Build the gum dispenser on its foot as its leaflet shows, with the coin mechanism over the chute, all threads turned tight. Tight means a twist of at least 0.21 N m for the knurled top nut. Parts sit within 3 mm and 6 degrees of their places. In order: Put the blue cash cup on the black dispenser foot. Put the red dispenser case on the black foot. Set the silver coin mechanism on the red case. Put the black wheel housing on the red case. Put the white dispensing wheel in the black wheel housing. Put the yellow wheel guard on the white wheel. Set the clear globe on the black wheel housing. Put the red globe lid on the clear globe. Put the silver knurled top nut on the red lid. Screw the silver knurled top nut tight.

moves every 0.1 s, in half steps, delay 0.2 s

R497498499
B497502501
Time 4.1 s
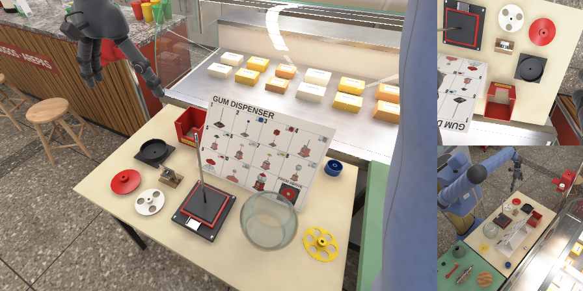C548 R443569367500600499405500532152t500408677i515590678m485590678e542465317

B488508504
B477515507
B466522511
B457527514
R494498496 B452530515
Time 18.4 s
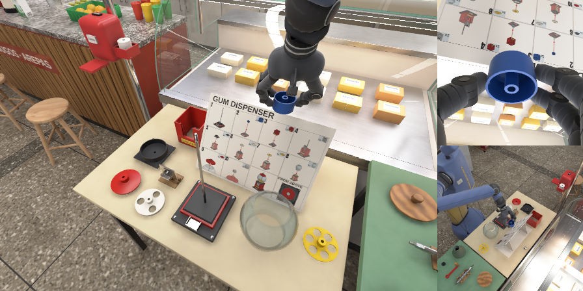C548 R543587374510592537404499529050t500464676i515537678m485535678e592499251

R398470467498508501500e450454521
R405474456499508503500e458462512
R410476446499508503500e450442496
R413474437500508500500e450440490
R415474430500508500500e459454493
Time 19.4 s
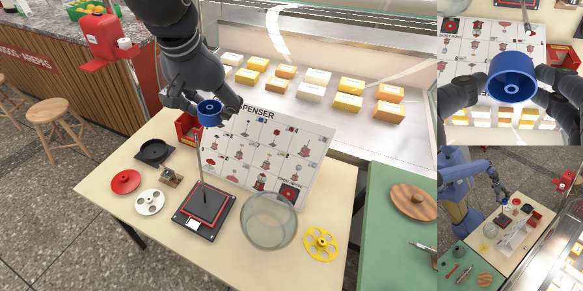C548 R495575349516592535410499544050t500464676i515537678m485535678e563468254

R480510484499502503500e499504509
R489510491e503506508
R494508496
hold
hold
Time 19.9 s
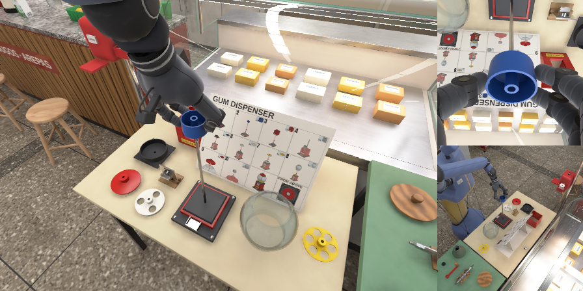C548 R486578342516592534411499546050t500464676i515537678m485535678e557464254

R497498499
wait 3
R497498497
R497502497499500498500
R497504497
R497506497
R497508497
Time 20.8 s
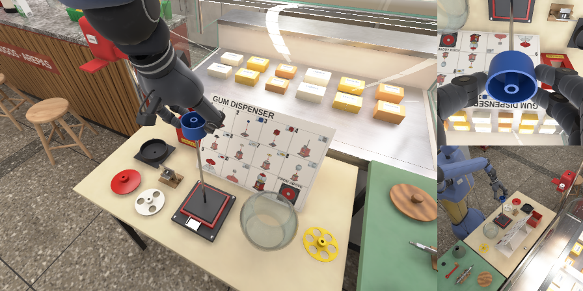C548 R486578341517593534411499546050t500464676i515537678m485535678e557464255

R497508499
R497508499
R497508497
R497508497
R497506499
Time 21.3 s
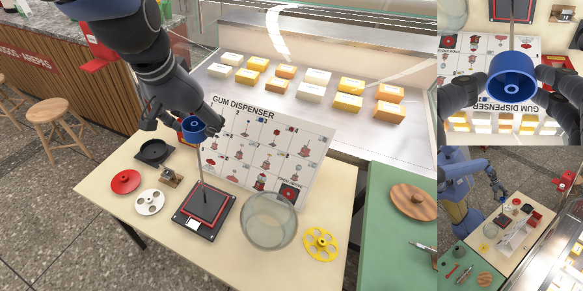C548 R486581341517593534411499546050t500464676i515537678m485535678e557465256

R497506499
R497508499
R497508497
R497508497
R497508497
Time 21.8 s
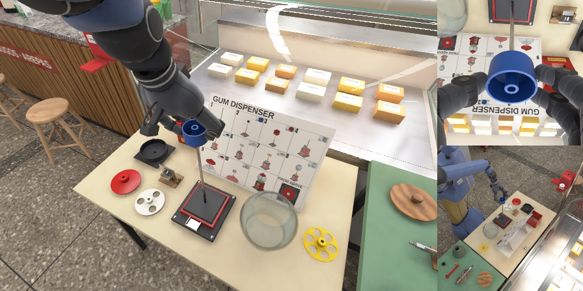C548 R486584341517593534411499546050t500464676i515537678m485535678e557467258

R497508499
R497506499
hold
hold
hold
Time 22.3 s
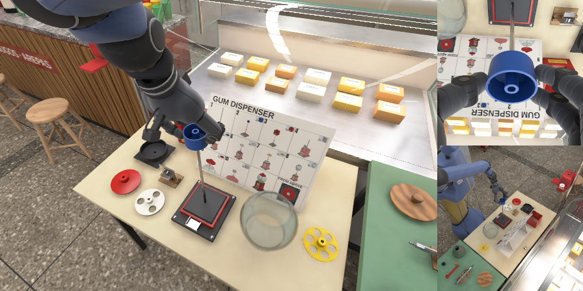C548 R486586341517593534411499546050t500464676i515537678m485535678e558468259

R497508499e501504504
R497526499e503510514
R496548499e505524528
R497566499e507534538
R499578498e505540545
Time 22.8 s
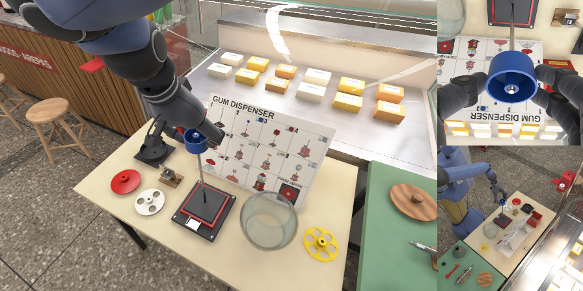C548 R486591341517593534411499546050t500464676i515537678m485535678e557468261

R497582499e503542547
R496582499e502546548
R497584499e502548548
R497584499e502550550
R497584499e502552550
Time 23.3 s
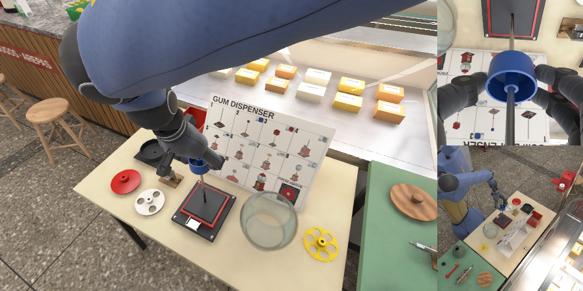C548 R486611341517593534411499546050t500464676i515537678m485535678e557478273

R497584499e502556548
R497582499e501556546
R497582499e499558547
R497582499e498560545
R497582499e509578545
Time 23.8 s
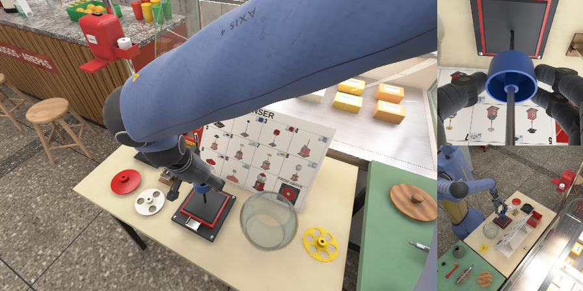C548 R486636341517593533411499546049t500464676i515537678m485535678e555491286

R497578499e527598542
R499566498e524586532
R499552498e510558524
R497530499
R497514499
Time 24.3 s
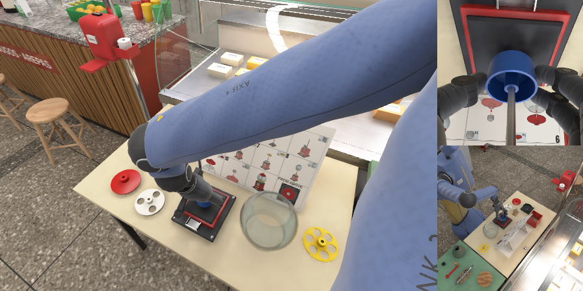C548 R486656341516593533411499546049t500464676i515537678m485535678e557511298

R497504499
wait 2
Rt500506499i500495499m500495499
Rt500499500i500499500m500499500
Rt500498500i500502500m500502500
Rt500498500i500503500m500503500
Rt500497500i500504500m500504500
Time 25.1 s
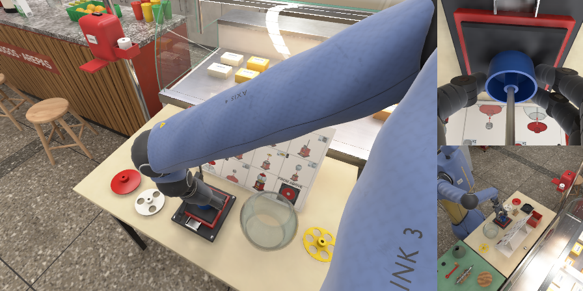C548 R486660341516593534411499546051t500462676i515537678m485535678e557515300

Rt500495500i500504500m500505500
Rt500496500i500502500
Ri500501500
hold
hold
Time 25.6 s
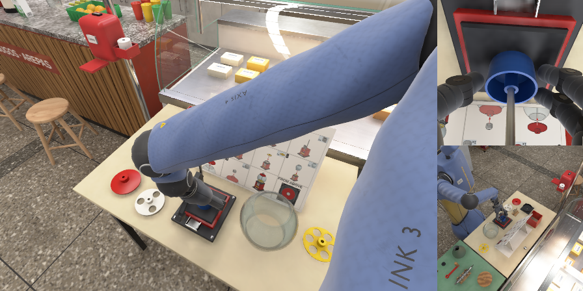C548 R486660341516593534411499546062t500457676i515542678m485541678e557515300

R497492497t500491500i500509500m500509500
R494484494t500483500i500517500m500517500
R487476492t500476500i500524500m500524500
R476470491t500473500i500526500m500526500
R459468491498500501500t500482500i500521500m500522500
R445470493t500486500e456474513
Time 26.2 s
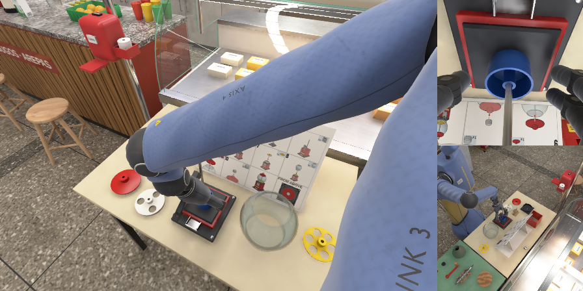C548 R484657340516593534411499546101t500437677i515561678m485561678e556513300

R434476504
R425480517
R432484536498500501500t500501500
R442486554496500501500e456502521
R455484572t500501500
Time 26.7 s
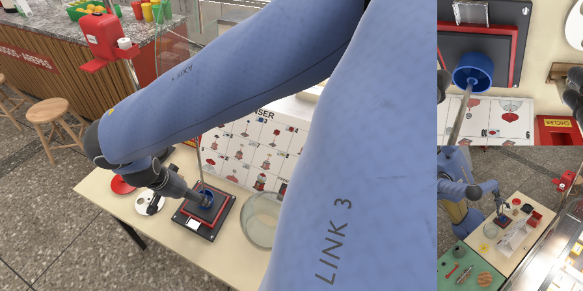C548 R468651342516593533411499546136t500419677i515577678m485578678e542507305

R464480586498500501500
R473480594e479508513
R477478599499500503500e479510513
R477478601e477512514
R477478601501498502500e472514516
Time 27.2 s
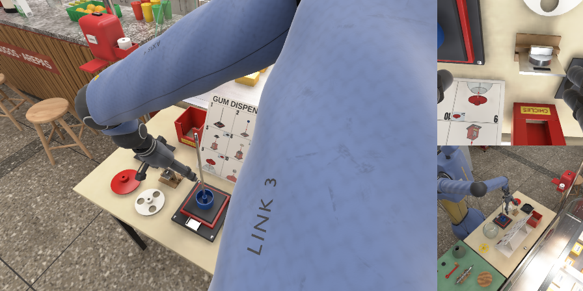C548 R459647362516594530411500546135t500420677i515577678m485578678e532508310

R481476599501498502500e468514517
R485476600500500500500e466514518
R494476601500500500500e468518517
R504478598501500502500e472518516
R518476595501500502500e477516514
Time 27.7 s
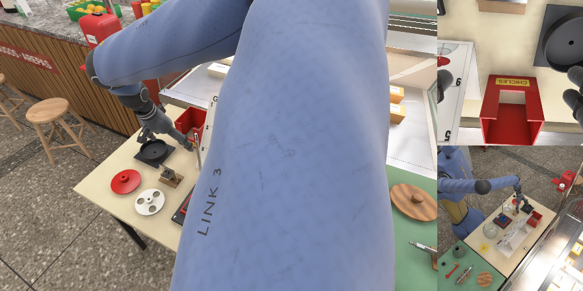C548 R454642389515595528411500546135t500420677i515577678m485578678e523510314

R526476595e477518514
R532476595500500500500e475522515
R536474593e472524516
R538480582500500500500e474524515
R539486571e477526514
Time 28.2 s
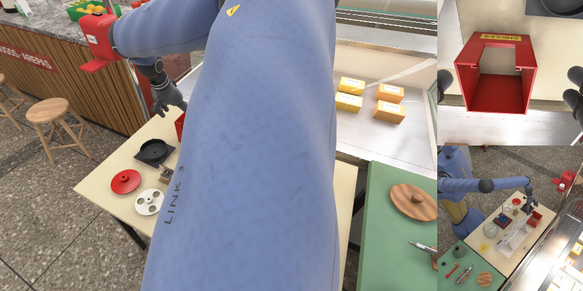C548 R461636419513596526411500546135t500420677i515577678m485578678e515514318

R539494552e487526513
R537500534502500499500e497524510
R530506513e508520506
R523510500e513514502
R515508495500500500500
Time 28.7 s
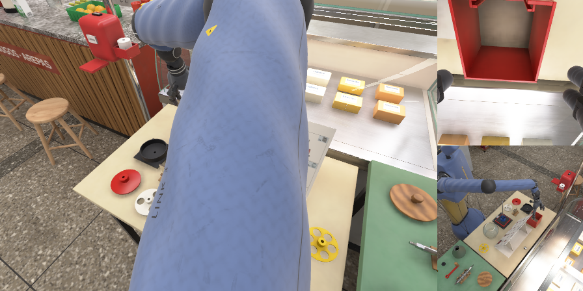C548 R471634434513596525411500546135t500420677i515577678m485578678e511519320

R508506493
R502502495
hold
R499496498
hold
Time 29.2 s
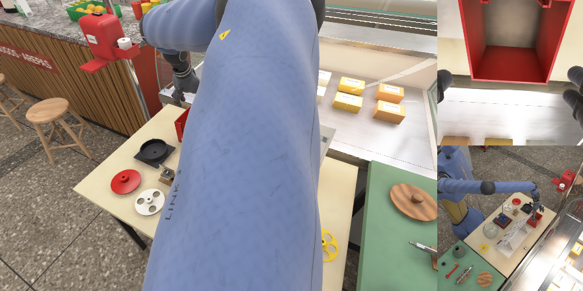C548 R474637434513596525411500546135t500420677i515577678m485578678e514520320

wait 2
R496504493
R492514488
R490524482502500499500
R486532477
R484536472
R482536472
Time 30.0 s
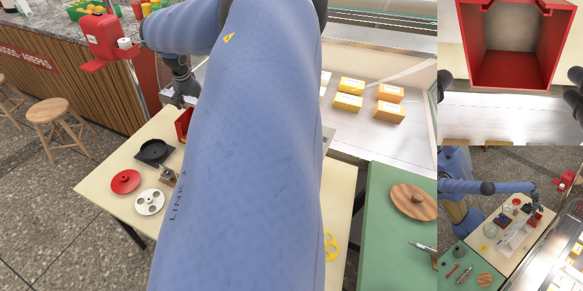C548 R474640432513596525411500546135t500420677i515577678m485578678e516521320

R485532475
R489526480e501514504
R492514488
R493506492
hold
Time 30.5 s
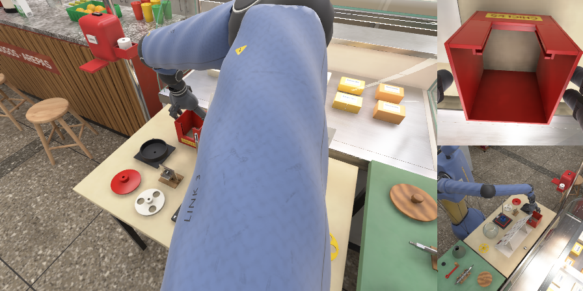C548 R470649425513596526411500546135t500420677i515577678m485578678e518524321

hold
hold
Rt500505500i500496500m500496500
hold
Ri500496500m500496500
Rt500502500i500496500m500496500
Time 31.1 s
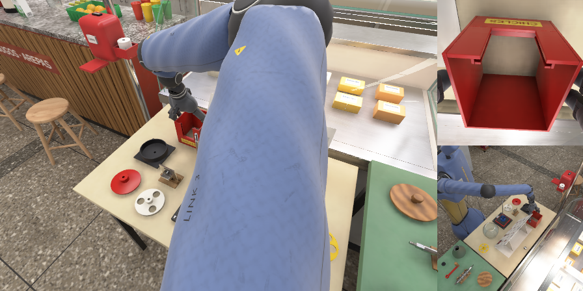C548 R470651425513596526411500546135t500420677i515577678m485578678e518524321

Rt500502500i500496500m500496500
Rt500502500i500496500m500496500
Rt500503500i500496500m500496500
Rt500503500i500495500m500496500
Rt500503500i500501500m500500499
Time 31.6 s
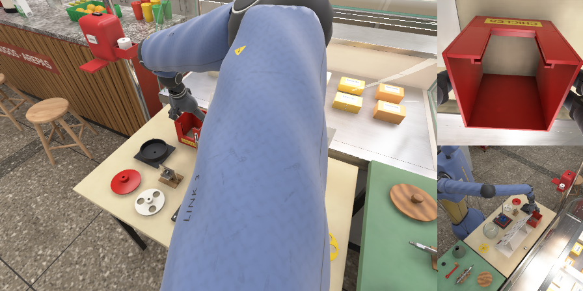C548 R470651425513596526411500546121t500427677i515570678m485571678e518524321

Rt500499500i500499500m500499500
Rt500510501i500491501m500491501
Rt500522501i500480501m500481502
Rt500532500i500474501m500474501
hold
Rt500533499i500473500m500474500
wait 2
R496494499
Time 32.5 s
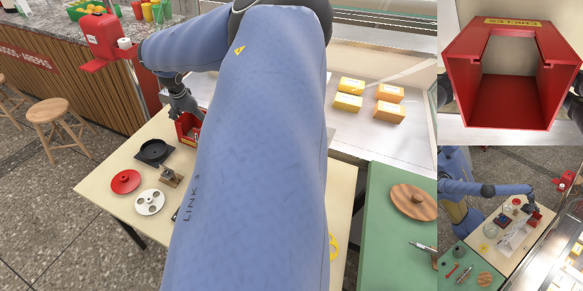C548 R470651425513596526411500546113t500431677i515567678m485568678e518524321

R492488501
R487474500
R482458498
R478440491
R476424481e492462488
R477410470e497448480
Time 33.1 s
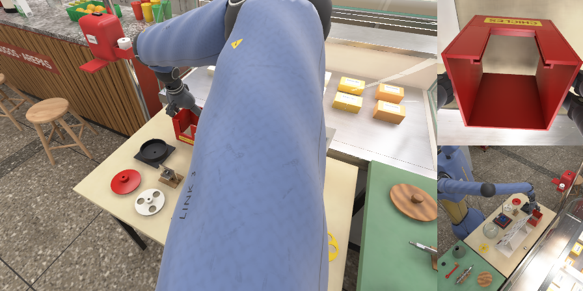C548 R467645425513596526411500546113t500431677i515567678m485568678e517522320

R478404461e502444476
R480400454500500500500e506440473
R481398450e509440470
R482398447e508442468
R485398444e509442465
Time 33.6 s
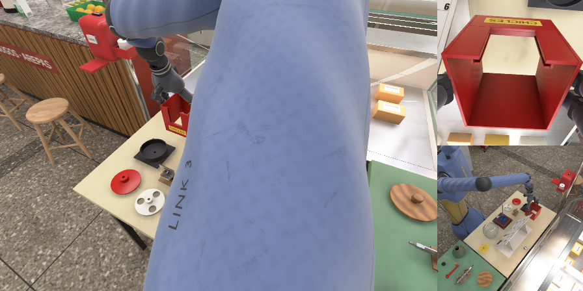C548 R462622415513596526411499546113t500431677i515567678m485568678e518507314

R491402442e512444462
R498406437e517444458
R502408432e523446456
R505410428e528448452
R506412426e528452450
